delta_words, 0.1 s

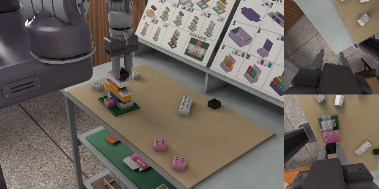R -67 493 1002, 0 100 0, 85 0 53, 30. L -285 508 1271, 0 100 0, -13 0 -99, 48. Base. Camera 639, 0 50 87, 100 1 0

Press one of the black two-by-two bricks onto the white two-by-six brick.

R left 3 down 5 away 3 tipaway 0 close 10 L right 0 B500500500
